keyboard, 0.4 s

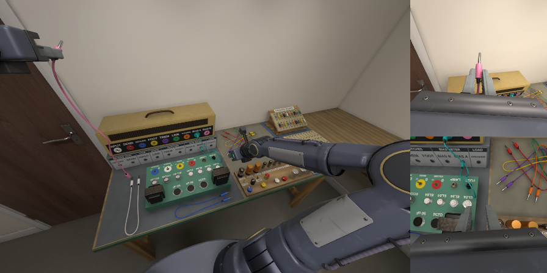R 143 521 460, -26 80 54, 90 0 43, 28. L -366 65 375, -5 29 96, 100 -1 6, 12. Base. Head -16 41. Camera 726, 0 66 75, 100 0 0

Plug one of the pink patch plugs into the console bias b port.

L> d47 f4 w53 i2 e1 x12
